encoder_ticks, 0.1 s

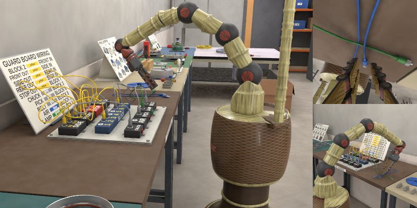R joints 35 32 20 69 -3 98 -29, 453 -308 919, -56 32 -76, -17 -95 -27, 25. Torso joints 89. Base. Camera 851 1497 1322, -22 -94 -27, -97 23 1
2442,2412,2275,2837,2015,3167,1717,25,89,0,0,2048

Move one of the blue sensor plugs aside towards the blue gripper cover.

2451,2378,2297,2882,2007,3137,1711,24,89,0,0,2048
